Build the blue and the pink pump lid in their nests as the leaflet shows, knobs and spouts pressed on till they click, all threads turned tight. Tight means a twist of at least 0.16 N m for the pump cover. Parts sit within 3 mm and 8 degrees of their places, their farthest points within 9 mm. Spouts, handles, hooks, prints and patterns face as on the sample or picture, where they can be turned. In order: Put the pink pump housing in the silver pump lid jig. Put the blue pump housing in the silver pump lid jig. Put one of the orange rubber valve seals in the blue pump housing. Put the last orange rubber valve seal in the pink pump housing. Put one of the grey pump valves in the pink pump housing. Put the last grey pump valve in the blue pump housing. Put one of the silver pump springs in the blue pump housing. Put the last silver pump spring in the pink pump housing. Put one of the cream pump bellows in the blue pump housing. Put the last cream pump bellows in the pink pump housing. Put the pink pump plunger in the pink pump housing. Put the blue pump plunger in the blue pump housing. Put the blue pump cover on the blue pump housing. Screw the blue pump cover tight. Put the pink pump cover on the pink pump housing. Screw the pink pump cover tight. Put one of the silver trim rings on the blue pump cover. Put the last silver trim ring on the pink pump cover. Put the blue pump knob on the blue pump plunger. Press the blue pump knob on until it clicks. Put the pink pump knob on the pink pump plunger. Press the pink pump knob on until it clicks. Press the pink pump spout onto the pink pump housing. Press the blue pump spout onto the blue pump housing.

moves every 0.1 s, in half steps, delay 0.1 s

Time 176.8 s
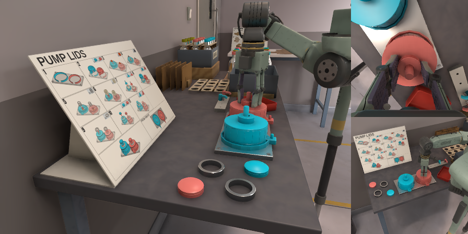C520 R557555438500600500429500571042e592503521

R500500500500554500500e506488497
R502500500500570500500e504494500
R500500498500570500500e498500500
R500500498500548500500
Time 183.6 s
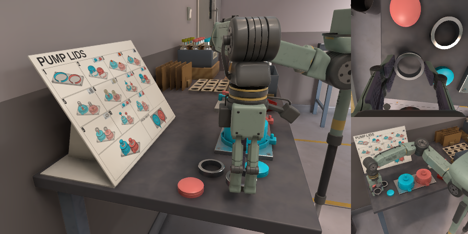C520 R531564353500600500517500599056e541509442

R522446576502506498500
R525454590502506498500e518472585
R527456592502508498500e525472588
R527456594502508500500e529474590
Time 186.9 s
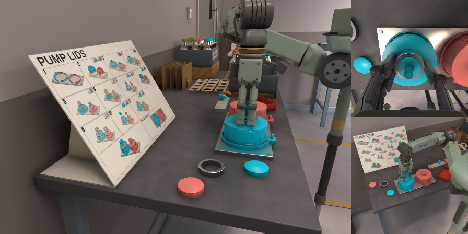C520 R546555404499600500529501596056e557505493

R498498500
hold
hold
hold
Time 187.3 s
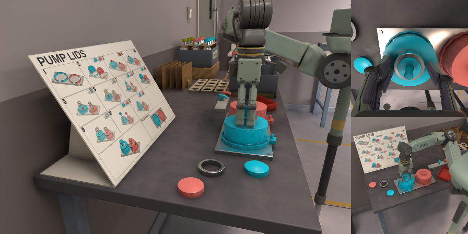C520 R546555404500600500529500596068e557506493

hold
R500478500
R500456498500500500504
R495444492500498500500
R491448487502496500500e500470480
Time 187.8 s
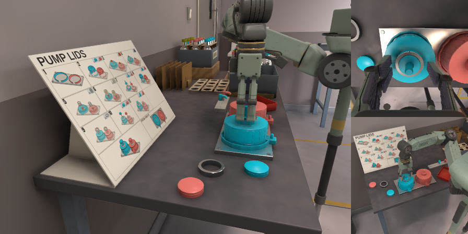C520 R546550404500600499529500596068e558504493

R482462476502492500500
R471478467500488500500
R461498454500484500500
R454516444500482500500
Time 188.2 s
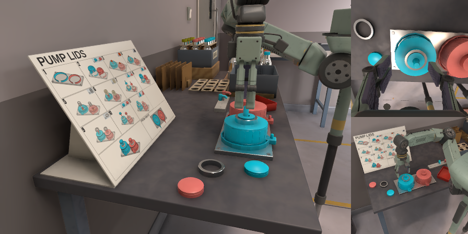C520 R542542399500600500524500597072e556500487

R447536435500478502500
R445552433500476502500
R443562433498476502500e466532437
R443566431498476502500e468536437
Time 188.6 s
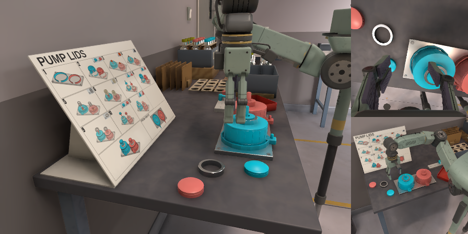C520 R532548387501600501510499600072e548504474

R450562439498480502500e474532444
R456556446498482502500
R468546463500486502500
R480536476500492500500
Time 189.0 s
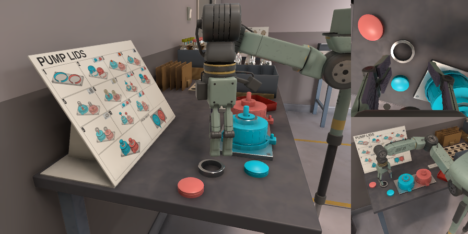C520 R521561374500600500494500600072e542511461

R489522489498496500500
R496508496
hold
hold
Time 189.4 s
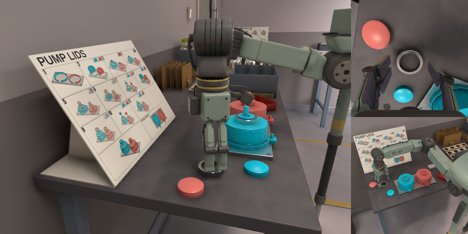C520 R518566371501600500490500600072e541514458

R500512500
R502524500
R502528502
R502524500
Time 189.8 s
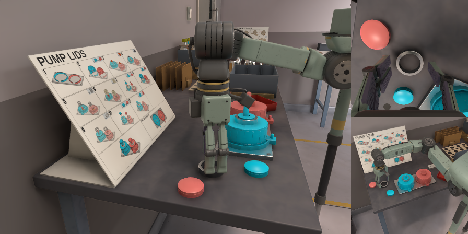C520 R519568371500600500490500600072e541515458

R500514500
hold
hold
R500500500500500500476
hold
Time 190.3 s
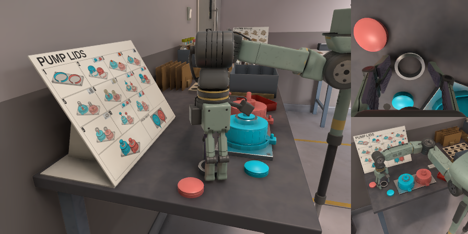C520 R519571371500600500490500600072e540517459

hold
hold
hold
hold
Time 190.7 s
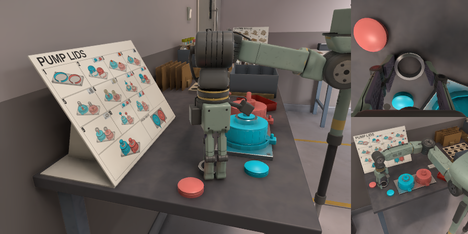C520 R519571371500600500490500600057e540517459

hold
hold
hold
hold
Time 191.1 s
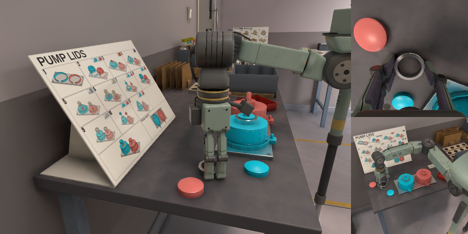C520 R519571371500600500490500600056e540517459

R502476502
R505452506e506472501
R510430521500504500500e514456517
R522422540500508500500e517458534
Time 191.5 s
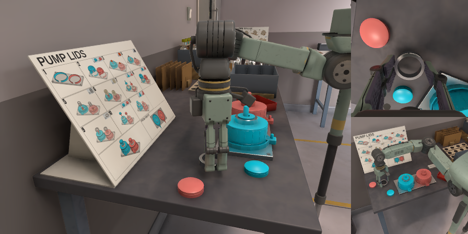C520 R519565372500600500490500600056e541514459

R534426563500512500500e524462558
R544436578502512500500e531464573
R547440588502514500500
R549440590502516498500
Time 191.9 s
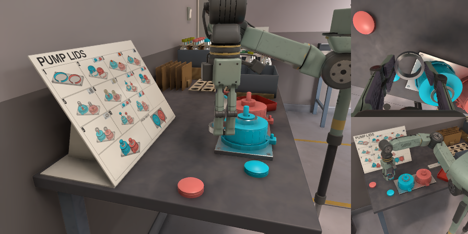C520 R527550385499600500498500600056e546506470

R551448593500516498500
R556460597500516498500e553486587
R556476601502518498500e559492589
R556488601502518498500e565500590
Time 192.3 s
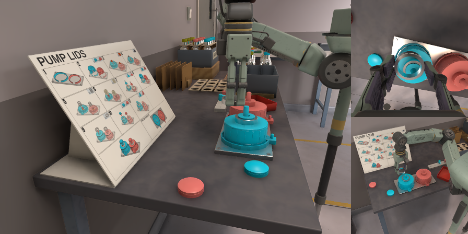C520 R538540405499600499510501600056e556502488

R556496603502518498500e571510591
R558496603502518498500e577516589
R554498595500516498500e580516579
R547500586500514498500e595494571
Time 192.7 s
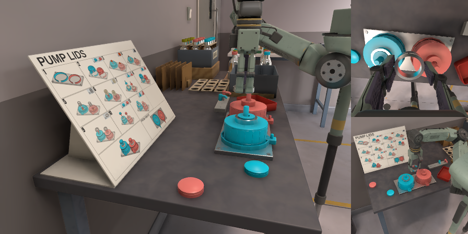C520 R549539425499600500522501597056e570503507

R537506567502512498500e584488554
R526510544502508498500e553500533
R512510521e524508518
hold
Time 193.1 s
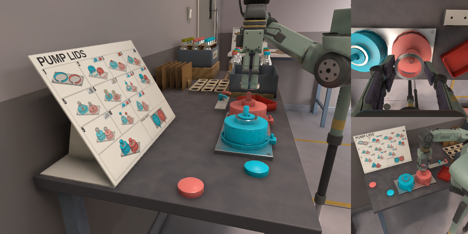C520 R556540438500600500529500596056e586503519

R500500502
hold
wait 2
R500518500
R500536500
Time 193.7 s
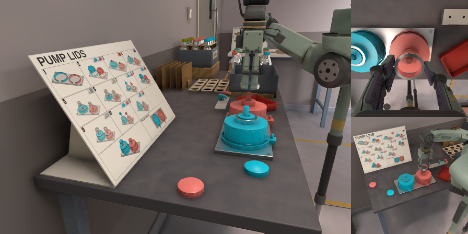C520 R556540438500600500529500596056e587504519

R500544500
R500540500
R500532500
R500524500
